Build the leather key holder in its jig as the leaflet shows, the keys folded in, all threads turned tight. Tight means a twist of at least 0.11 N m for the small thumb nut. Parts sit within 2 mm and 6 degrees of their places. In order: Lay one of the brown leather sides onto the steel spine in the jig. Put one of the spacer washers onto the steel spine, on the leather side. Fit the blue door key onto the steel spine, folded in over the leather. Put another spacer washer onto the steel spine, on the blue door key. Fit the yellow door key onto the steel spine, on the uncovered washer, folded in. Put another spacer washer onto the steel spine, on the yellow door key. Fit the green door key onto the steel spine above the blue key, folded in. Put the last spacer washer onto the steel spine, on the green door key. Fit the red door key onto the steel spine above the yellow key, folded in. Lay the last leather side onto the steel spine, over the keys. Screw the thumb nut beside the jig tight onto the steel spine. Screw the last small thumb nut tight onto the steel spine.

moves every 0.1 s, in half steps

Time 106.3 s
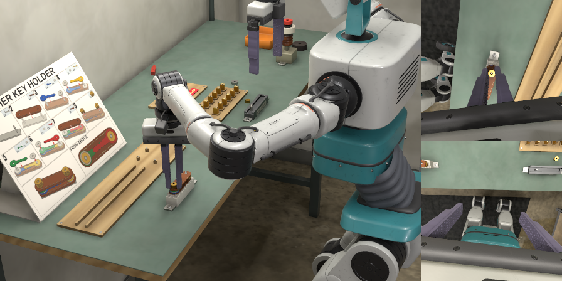C528 R528680684500600500551500586128e570625746 L468732617500600500400500503015e501672551

L500500500500608500500
L500500500500608500500e502496501
L500500500500608500500
L500500500500608500500
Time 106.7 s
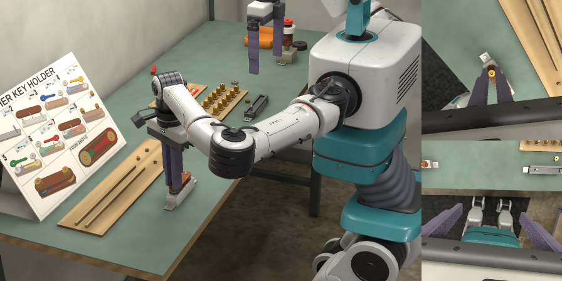C528 R529680684500600500551500586128e570625746 L468732617500600500442500581015e502672550

L500500500500608500500
L500500500500608500500
L500500500500608500500
L500500500499584502500e502494501
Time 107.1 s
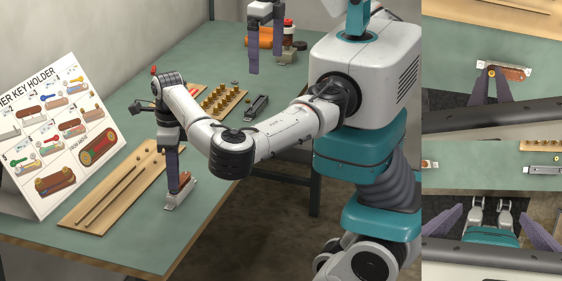C528 R528680684500600500551500586128e570625746 L468732617500600501519499598015e502673550

L500500500499542502500
hold
hold
L500500500500500500510
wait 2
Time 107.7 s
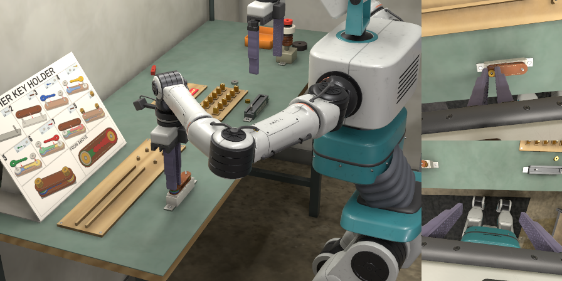C528 R528680684500600500551500586128e570625746 L468732617499600500537500593015e502672550

hold
hold
hold
R499500502500500500460
R500500507500500500460 L500492500
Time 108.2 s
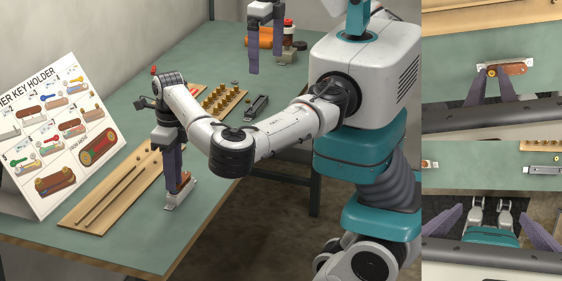C528 R528680684500600500551500586128e570625746 L468732617499600500537500593025e502672550

R499500519500500500460 L501480498500496500500
R496500544500498500500 L502456494500480500500
R492500570500496500460 L502436487500462500500
R489500592500494500460 L503424478500442500500
